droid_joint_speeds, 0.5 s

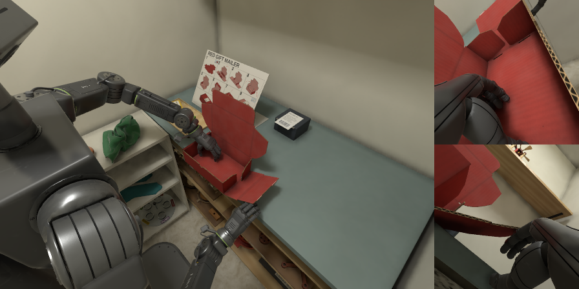R joints -17 26 -29 96 -119 -47 136, 437 -197 793, 91 -3 -42, 42 -1 91, 31, tips 13 18 104, 17 61 106, 4 61 105, -11 61 102, -23 64 92. L joints 70 42 -103 92 87 -29 -22, 496 96 794, 0 -1 -100, -38 92 -1, 59, tips 13 -3 104, 17 -75 105, 3 -73 105, -11 -77 102, -23 -77 91. Torso joints 730. Base. Camera 124 -425 1488, 45 55 -70, 74 -67 -6

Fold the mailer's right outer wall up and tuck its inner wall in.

[-0.17, -0.02, 0.23, 0.48, 0.48, 0.64, -0.56, 0.62, 0.000, 0.000, 0.000, 0.000, 0.001, -0.002, 0.000, 0.000, 0.000, 0.000, 0.000, 0.000, 0.000, 0.000, 0.000, 0.00, 0.00, 0.00, 0.00, 0.00, 0.00, 0.00, 0.25, 0.000, 0.000, 0.000, 0.000, 0.000, 0.000, 0.000, 0.000, 0.000, 0.000, 0.000, 0.000, 0.000, 0.000, 0.000, 0.000, 0.000, 0.000, 0.000]
